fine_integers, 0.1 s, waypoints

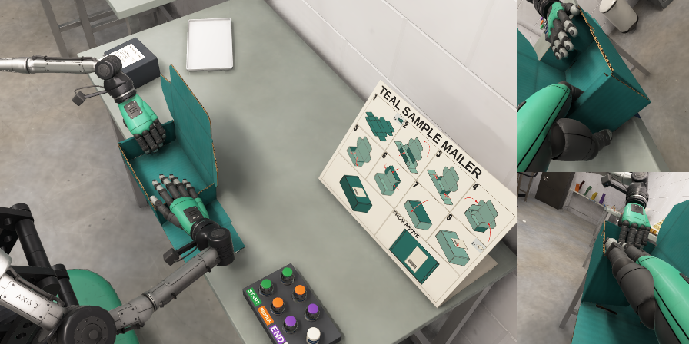R 420 -121 827, -20 48 -85, 9 87 48, 29, tips 52 105 74, 27 144 97, 4 153 102, -17 145 97, -40 123 85. L 462 118 844, 17 -3 -99, 0 100 -3, 4, tips 16 -49 122, 20 -67 124, 4 -68 124, -12 -69 121, -27 -69 109. Base. Camera 245 -849 1947, 30 53 -79, 86 -51 -1
41975,-12055,82657,-524,-28284,-7350,2860,5230,10476,7398,2681,14379,9687,394,15293,10226,-1726,14486,9725,-3987,12259,8540,46195,11807,84408,-63,29745,-422,367,1552,-4917,12210,2049,-6739,12400,409,-6829,12394,-1217,-6860,12064,-2719,-6931,10941,0,0,0

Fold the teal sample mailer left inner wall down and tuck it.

41884,-12026,82041,-588,-28263,-7160,2957,5053,10367,7693,2663,14325,9715,399,15210,10364,-1720,14491,9718,-3957,12301,8512,46245,11592,84235,-281,29535,-3434,0,1745,-6488,11531,2060,-6224,12309,405,-6715,12403,-1217,-6655,12066,-2719,-6929,10842,62,-2,1
